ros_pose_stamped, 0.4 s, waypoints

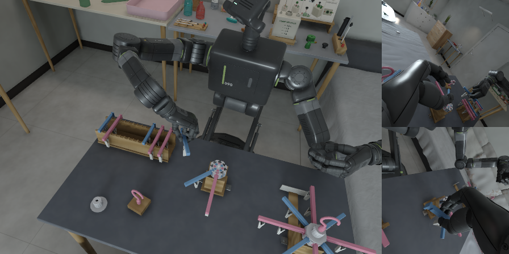R 491 -85 218, 16 11 -98, -57 82 0, 7, tips 15 35 124, 24 57 125, 7 57 125, -10 43 56, -22 42 50. L 465 303 331, -9 -98 -19, -100 10 -1, 23, tips 15 -28 124, 23 -66 125, 6 -66 125, -10 -40 66, -21 -39 59. Base. Camera 1001 114 861, -64 -23 -73, -39 92 6
right_pose: {position: {x: 0.4908, y: -0.0850, z: 0.2176}, orientation: {x: -0.298, y: 0.949, z: 0.029, w: 0.095}}
right_gripper: {position: 0.0068}
right_thumb: {thumb_x: 0.0154, thumb_y: 0.0354, thumb_z: 0.1241}
right_index: {index_x: 0.0235, index_y: 0.0571, index_z: 0.1255}
right_middle: {middle_x: 0.0069, middle_y: 0.0572, middle_z: 0.1251}
right_ring: {ring_x: -0.0100, ring_y: 0.0432, ring_z: 0.0558}
right_little: {little_x: -0.0219, little_y: 0.0420, little_z: 0.0505}
left_pose: {position: {x: 0.4647, y: 0.3035, z: 0.3308}, orientation: {x: 0.516, y: -0.572, z: 0.432, w: 0.469}}
left_gripper: {position: 0.0231}
left_thumb: {thumb_x: 0.0149, thumb_y: -0.0280, thumb_z: 0.1244}
left_index: {index_x: 0.0235, index_y: -0.0662, index_z: 0.1255}
left_middle: {middle_x: 0.0063, middle_y: -0.0659, middle_z: 0.1253}
left_ring: {ring_x: -0.0102, ring_y: -0.0402, ring_z: 0.0661}
left_little: {little_x: -0.0210, little_y: -0.0390, little_z: 0.0593}
base: {forward: 0.0000, left: 0.0000, turn_left: 0.000}

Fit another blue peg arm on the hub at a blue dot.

right_pose: {position: {x: 0.5227, y: 0.0790, z: 0.2120}, orientation: {x: -0.418, y: 0.902, z: 0.043, w: 0.097}}
right_gripper: {position: 0.0000}
right_thumb: {thumb_x: 0.0175, thumb_y: 0.0539, thumb_z: 0.1173}
right_index: {index_x: 0.0218, index_y: 0.0476, index_z: 0.1221}
right_middle: {middle_x: 0.0060, middle_y: 0.0475, middle_z: 0.1201}
right_ring: {ring_x: -0.0101, ring_y: 0.0434, ring_z: 0.0557}
right_little: {little_x: -0.0216, little_y: 0.0421, little_z: 0.0504}
left_pose: {position: {x: 0.4648, y: 0.3042, z: 0.3305}, orientation: {x: 0.516, y: -0.573, z: 0.432, w: 0.469}}
left_gripper: {position: 0.0232}
left_thumb: {thumb_x: 0.0150, thumb_y: -0.0278, thumb_z: 0.1245}
left_index: {index_x: 0.0235, index_y: -0.0661, index_z: 0.1251}
left_middle: {middle_x: 0.0062, middle_y: -0.0656, middle_z: 0.1254}
left_ring: {ring_x: -0.0104, ring_y: -0.0403, ring_z: 0.0660}
left_little: {little_x: -0.0207, little_y: -0.0390, little_z: 0.0591}
base: {forward: 0.0001, left: -0.0002, turn_left: 0.000}
